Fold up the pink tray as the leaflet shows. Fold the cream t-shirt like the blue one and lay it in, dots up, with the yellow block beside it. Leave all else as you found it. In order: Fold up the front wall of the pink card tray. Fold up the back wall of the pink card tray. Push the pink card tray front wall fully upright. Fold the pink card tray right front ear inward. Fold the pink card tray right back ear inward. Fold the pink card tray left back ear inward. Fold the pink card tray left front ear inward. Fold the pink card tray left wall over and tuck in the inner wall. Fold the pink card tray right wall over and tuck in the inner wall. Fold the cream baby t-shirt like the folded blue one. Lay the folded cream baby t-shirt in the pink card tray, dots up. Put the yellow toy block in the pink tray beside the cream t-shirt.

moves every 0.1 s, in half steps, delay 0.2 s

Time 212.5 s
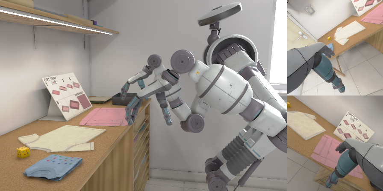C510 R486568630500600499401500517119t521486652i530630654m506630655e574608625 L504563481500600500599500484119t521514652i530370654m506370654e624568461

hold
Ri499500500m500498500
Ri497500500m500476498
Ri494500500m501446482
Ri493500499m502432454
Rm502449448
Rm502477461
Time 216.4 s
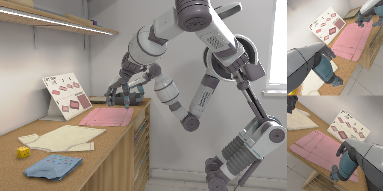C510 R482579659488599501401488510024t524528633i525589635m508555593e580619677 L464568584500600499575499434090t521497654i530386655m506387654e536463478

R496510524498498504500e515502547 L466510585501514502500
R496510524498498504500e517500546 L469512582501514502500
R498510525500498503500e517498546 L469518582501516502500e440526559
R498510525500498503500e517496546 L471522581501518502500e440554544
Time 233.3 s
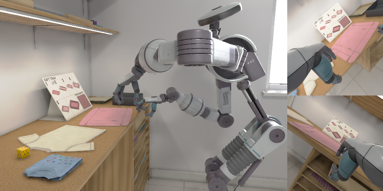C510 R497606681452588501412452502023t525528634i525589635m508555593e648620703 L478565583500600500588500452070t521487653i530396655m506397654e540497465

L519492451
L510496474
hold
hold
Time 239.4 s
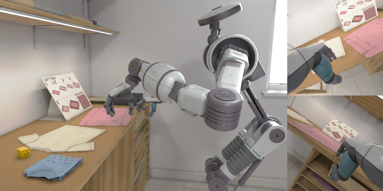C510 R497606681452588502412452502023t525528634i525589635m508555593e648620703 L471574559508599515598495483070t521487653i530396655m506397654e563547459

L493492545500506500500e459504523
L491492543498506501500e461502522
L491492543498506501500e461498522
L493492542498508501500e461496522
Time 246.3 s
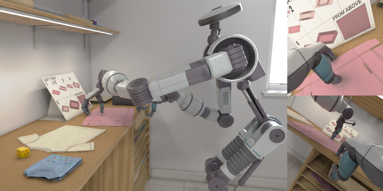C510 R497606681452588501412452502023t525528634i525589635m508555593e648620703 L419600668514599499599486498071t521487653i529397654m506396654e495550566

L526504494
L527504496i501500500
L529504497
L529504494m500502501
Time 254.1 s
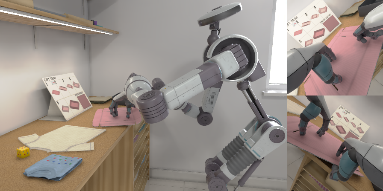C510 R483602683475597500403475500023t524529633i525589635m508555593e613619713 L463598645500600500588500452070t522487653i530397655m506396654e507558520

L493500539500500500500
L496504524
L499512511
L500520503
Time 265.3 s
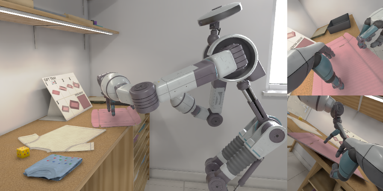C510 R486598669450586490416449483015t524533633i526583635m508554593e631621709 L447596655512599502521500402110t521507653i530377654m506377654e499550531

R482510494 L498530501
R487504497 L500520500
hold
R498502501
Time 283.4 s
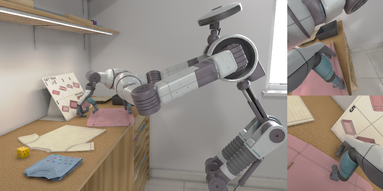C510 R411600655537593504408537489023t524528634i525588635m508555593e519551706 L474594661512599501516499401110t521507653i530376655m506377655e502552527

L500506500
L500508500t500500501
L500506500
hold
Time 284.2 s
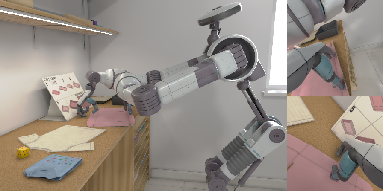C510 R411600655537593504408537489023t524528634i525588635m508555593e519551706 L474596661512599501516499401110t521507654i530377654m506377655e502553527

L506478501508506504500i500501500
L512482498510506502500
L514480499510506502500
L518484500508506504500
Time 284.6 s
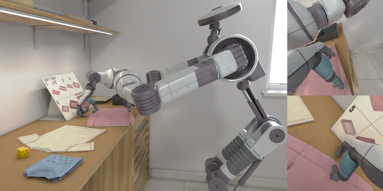C510 R411600655537593504408537489023t524528634i525588635m508555593e519551706 L474590661511599505513503401110t521507654i530377655m506377655e502552526

L520492502504504502500
L514502501503502500500
L506508501
L503510500
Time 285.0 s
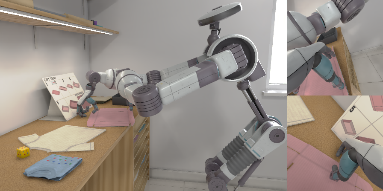C510 R411600655537593504408537489023t524528634i525588635m508555593e519551706 L478588662509599509510508401110t521507654i530377655m506377655e503553524

L506506501
L508504501
L508504501
L508504501
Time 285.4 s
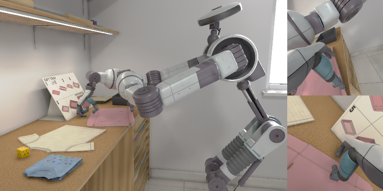C510 R411600655537593504408537489023t524528634i525588635m508555593e519551706 L479589662509599509510508401110t521507654i530377655m506377655e504554523

L508504501
L508504501
L506504501
L503502500
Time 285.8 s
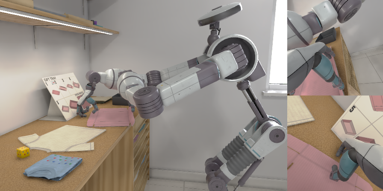C510 R411600655537593504408537489023t524528634i525588635m508555593e519551706 L480590662509599509510508401110t521507654i530377655m506377655e504554523

L503502500t500500499
hold
hold
hold
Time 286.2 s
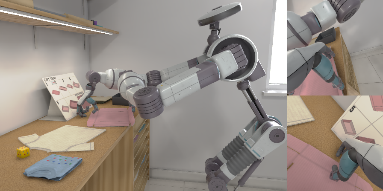C510 R411600655537593504408537489023t524528634i525588635m508555593e519551706 L481590662509599509509508401110t521508653i530377655m506377655e504554523

L495492497
L491484492
L483482483t500499501
L478490474500498500500t500500501e502484480
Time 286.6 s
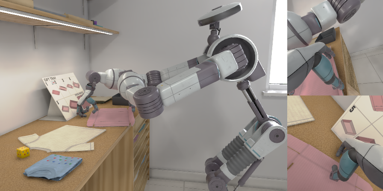C510 R411600655537593504408537489023t524528634i525588635m508555593e519551706 L480589662509599509510508401110t521508653i530377655m506377655e504554523

L469496466500496500500
L467504463
L471514464499498498500
L475522469
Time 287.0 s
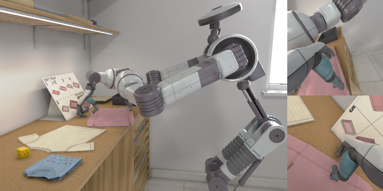C510 R411600655537593504408537489023t524528634i525588635m508555593e519551706 L475587656509599509511508401110t521508653i530377655m506377655e505551519

L480530475500498500500
L485538481
L490538485
L494532489
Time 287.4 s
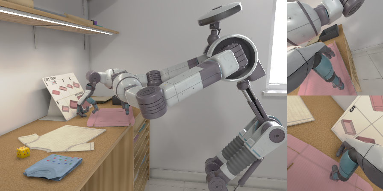C510 R411600655537593504408537489023t524528634i525588635m508555593e519551706 L470594649509599509512508401110t521508654i530377655m506377655e508554514

L503520495
L514508499
R508500501 L525500502
R518500503500500497500 L531498503
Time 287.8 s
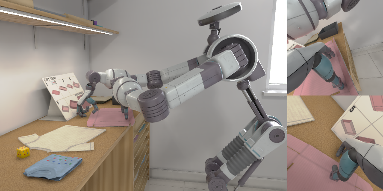C510 R411600655537593504408537489023t524528634i525588635m508555593e519551706 L470598648509599509512508401110t521508654i530377655m506377655e509556513

R529500504499502496500 L537500504e502498490
R537498504501502494500 L535500502
R539498504501502494500 L537500504
R541498505501502494500 L535500502
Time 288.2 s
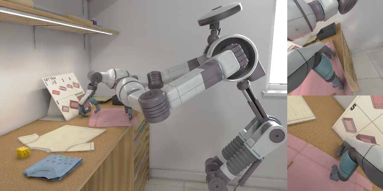C510 R417600656538592504408539489023t524528634i525589635m508555593e521553710 L478598648509599509512508401110t521508654i530377655m506377655e510556511

R541500505501502494500 L535502502
R539498504501502494500 L535500502
R532498505501502494500 L530500501
R524500504 L521500501
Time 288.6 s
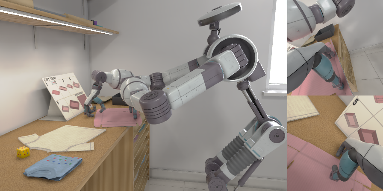C510 R424600657541591504409541491023t524528634i525589635m508555593e524555714 L484598649509599509513508401110t521508654i530377655m506377655e511557510

R511500501 L511502501
R503500500500500497500
hold
hold
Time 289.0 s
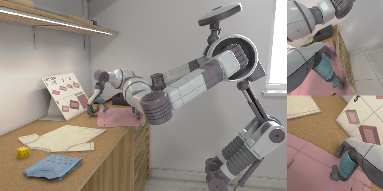C510 R428599657543590504410543492023t524528634i525589635m508555593e526557717 L488598649509599509513508401110t521508654i530377655m506377655e512557509

L498502501
L498504501
L500508500
L499510498
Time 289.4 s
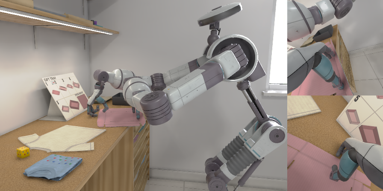C510 R428599657543590504410544492023t524528634i525589635m508555593e526557717 L488598649509599509512508401110t521508654i530377655m506377655e512557509

L499512498i500501500
L498510501
L500510500
L500508500
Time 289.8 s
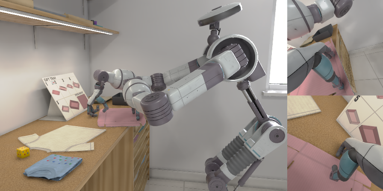C510 R428599657543590504410544492023t524528634i525589635m508555593e526557717 L488600649509599509512508401110t521508653i530377655m506377655e512558510

hold
Li501501500
Lt500499499
hold
R501500502 Lm500499500
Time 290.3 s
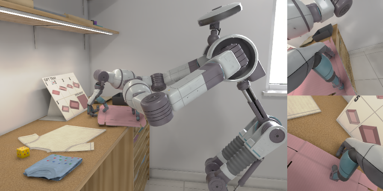C510 R428599657543590504410544492023t524528634i525589635m508555593e526557717 L488601649509599509512508401111t521508653i529377654m506377654e512559509

R508500501 Lt501498500
R516498500 Li501501501
R518498500 Lt501497501
R518498500
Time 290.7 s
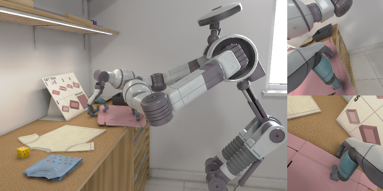C510 R429599657543590504410544492023t524528634i525589635m508555593e527557717 L488601649509599509512508401112t521509652i530376654m506377654e512559509

R518498500
R517498502 Lt500497501
R511500501
Li500501500m500501500
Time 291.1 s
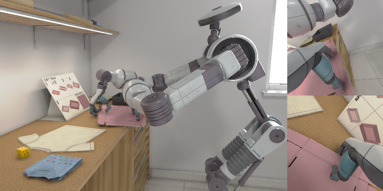C510 R433599657543590504410543492023t524528634i525589635m508555593e529558720 L488601649509599509512508401111t521508653i530377655m506376654e512558510

Rm500499500 Lt500496501
Li499500499
Ri500498499 L497504500t500496502
L491496502i500499500m499501501
L483486504t500496501
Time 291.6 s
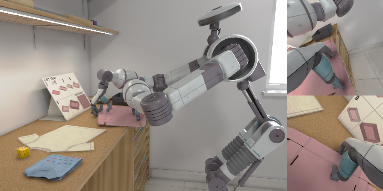C510 R434598658543590504410543492024t524528634i525590636m508554593e529559721 L488601649509599508512507401111t522508653i530378655m506376654e512558510

Ri500498499 L475480508499500506500m499500500
L472482513496500514500t499501499e481478515
Ri500498499m500500501 L471486518494500518500t499503499
L468488524492500519500
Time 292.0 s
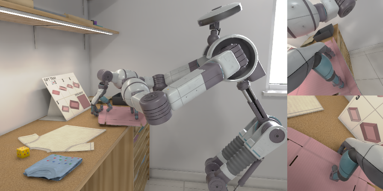C510 R435599658543590504410544492023t524528634i525589635m508554592e530559721 L484598650506599508512507401107t522504654i530377655m505377655e510556512

R500500500 L469494525492500519500
Rm500501501 L466494525494500521500t500501500
L468494524494500521500
L469494523494500521500
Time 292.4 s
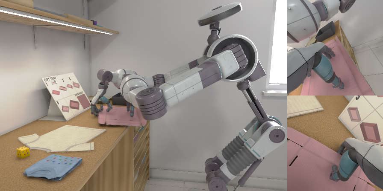C510 R435599658543590504410544492022t524528634i525589635m508554593e530559721 L478596654495600503511504401109t521507653i530377655m505377654e506554517

L475494520496500517500
L479498515497500513500
L488504507498500507500
L497510503
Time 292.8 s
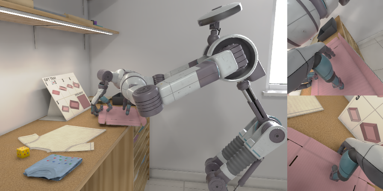C510 R435599658543590504410544492023t524528634i525589635m508554593e530559721 L471595659482598499511501401110t521507653i530377655m505377654e503552523

L500518500
L500522500
L500526500
Rm500501500 L500524500
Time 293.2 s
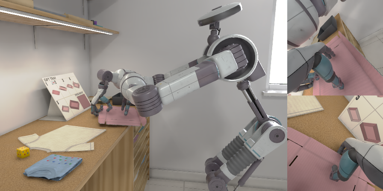C510 R435599658543590504410543492023t524528634i525588635m508554593e530559721 L469597660479598497511500401110t521507653i530377655m505377654e503553524

L500522500
L499524498
hold
Rm500499500 Lt501500500
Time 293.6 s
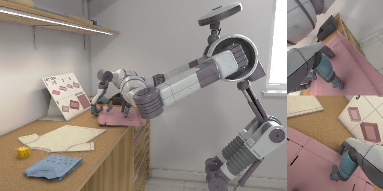C510 R435599657544590504410544492024t524528634i525590636m508555593e530559721 L469600660479598499511502401110t521507653i529377655m505377654e504555524

Ri501496498
hold
Ri501495498
L500522500t502500500
R500498500 L500524500
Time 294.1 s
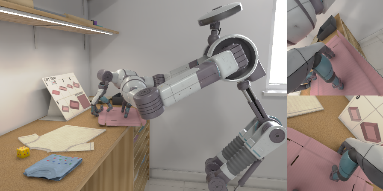C510 R435599658544590504411544492024t524528634i525590636m508554593e529559721 L469600660479598500511502401110t521508653i529377655m505377654e504555524

R501496502i501495497 L499526498i502499499
R501496502 L497528500t502499500
Ri501494497 L497530500
R500498500i501493497 Lt502499500i502499500e498500504
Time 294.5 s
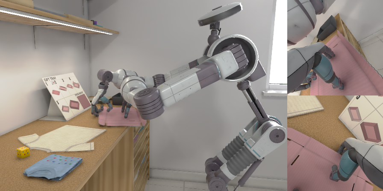C510 R435599658544590504411544492024t524528634i525591635m508554593e530559721 L469600660478598500511502401111t521508653i529377654m505377654e504556523

L499530498
R500496500i501492497 Lt503498500
hold
Ri501492497 Lt503497501i502499501
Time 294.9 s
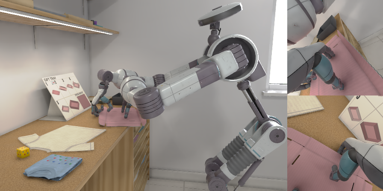C510 R435599658544590504411544492024t524528634i525591635m508554593e530559721 L469601660479598500511502401111t521508653i529377654m505377654e504555523

Ri501492497
Ri501491497
hold
Lt503497501
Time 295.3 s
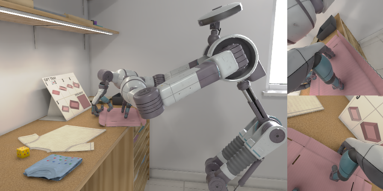C510 R436599658544590504411544492023t524528634i525590635m508554593e530559721 L469601660479598500511502401111t521508653i529377655m505377654e504555523

R502500499
R503498497e502496509 Li502500500
R506494498
R509488498t500502500i500497499 Lt503496502i502501500
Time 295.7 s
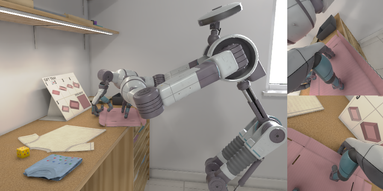C510 R436599657544590504411544492023t524528634i525589635m508554593e530559721 L469601660479598499511502401112t521508653i530376655m505377654e504555524

R510486500t501502499m500500499
R510488500t501506498i501492498m500500497 Li502501499
R510490500t501511496i502484494m500499496
R511490501t501511497i503483494m500500496 Li502502500
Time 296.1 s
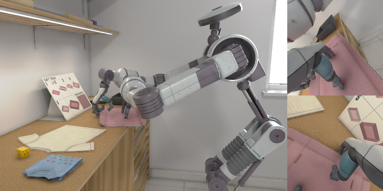C510 R437597657544590504410544492023t524529633i524592636m508554593e530558723 L469601660479598499511502401111t522508654i530376655m505377654e504555524

R514490501t502514495i504479491m500500496 Lt502496500
R517490502t501507498i503486494m500500496
R517490502t500506498i502486494m500500496 Li502503501
R520492502t500500501i502491496m500500496 Lt501494500
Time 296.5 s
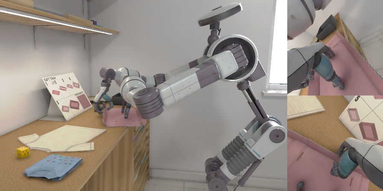C510 R440594658543590504410543492002t526545628i526581633m508554587e531558725 L469601660479598499511501401112t522509653i530375654m505377654e504555524

R523494502t500504500i502489497m500500496 Lt501494501i502504502
R525500505t499488505i499506504m500501508
R525504505i497508506m500500509 Lt501493502
R524508504i497511506 Li502505501
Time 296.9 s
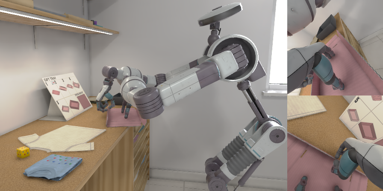C510 R443593658543590504410543492000t526547629i528574631m509554583e533559726 L469601660479598499511501401112t522509652i530375654m505377654e504555524

R522512505t499496501i498507504m500500503 Lt501493502
R519518505
R518520506
R515520506 Lt501492502i502506502
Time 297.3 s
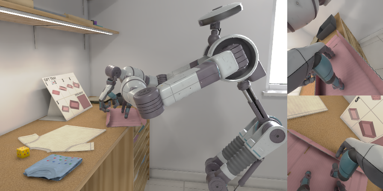C510 R448593658542591504410542492014t524535633i525585636m509554592e536560730 L469601660478598499512501401112t522508653i530375654m505377654e504555524

R512520505i499500501
R509518505
Ri500498501 Li501506501
Ri500497501
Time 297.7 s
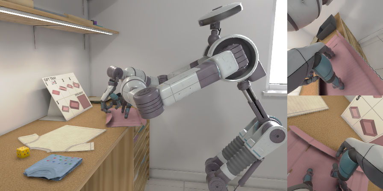C510 R450594658542591504410542492014t524535633i525586636m509554592e537561731 L469601660478598499512501401111t522508653i530376655m505377654e504555524

Ri500496501 Li501507501
Ri500495501 Lt501492502
Ri500494500
Ri500494500
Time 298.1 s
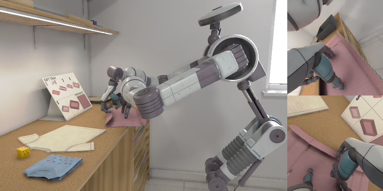C510 R450594658542591504410542492014t524535633i525586636m509554592e538562731 L469601660479598499511501401112t521508653i530376654m505377654e504555524

Ri500493500 Lt501491501i502508502
Ri501493500
Ri501492500
Ri501492499
Ri501492499 Lt501490502i501509502
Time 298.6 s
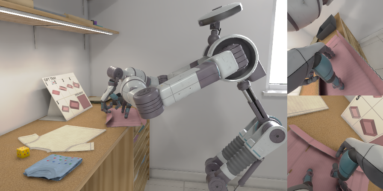C510 R450594658542591504410542492014t524535633i525585636m509554592e538562731 L469601660479598499512501401112t522508653i530376654m505377654e504555524

R508516504
hold
Lt501489502i501509502
hold
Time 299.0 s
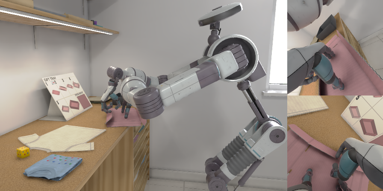C510 R450594658542591504410542492012t524535633i526582635m509554592e538562731 L469601660479598499511501401112t521508653i530376654m505377654e504555524

Li501510502
hold
Lt501488502
hold
Lt501488503
Li501511503
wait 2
Lt501489502
hold
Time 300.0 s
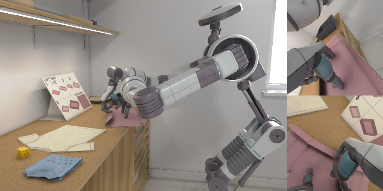C510 R450594658542591504410542492012t524535633i526582635m509554592e538562731 L469601660479598499511502401110t521507654i530376655m505377654e504555524

Li502511501
hold
hold
hold
Lt501490501
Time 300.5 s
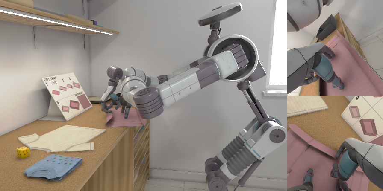C510 R450594658542591504410542492012t524535633i526582635m509554592e538562731 L469601660479598499512501401110t521507654i530376654m505377654e504555524

hold
hold
Lt501490502i501512502
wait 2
Li501512503
Ri500495500 Lt502490502
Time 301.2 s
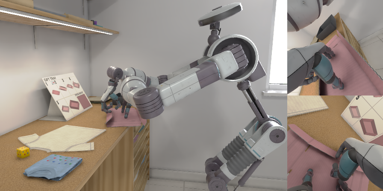C510 R450594658542591504410542492012t524535633i526582635m509554592e538562731 L469601660479598499512502401110t521507653i530377654m505377654e504555524

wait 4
Lt502491502
hold
Li501512502
Ri500496500
hold
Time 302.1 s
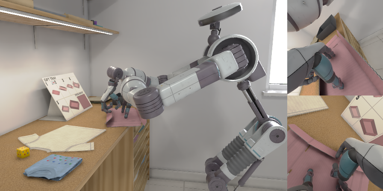C510 R450594658542591504410542492012t524535633i526582635m509554592e538562731 L469601660479598499511502401110t521507653i530377655m505377654e504555524

hold
Lt503491502
hold
Lt503492502
Li501511501
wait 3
Lt503493501
hold
Li501512503
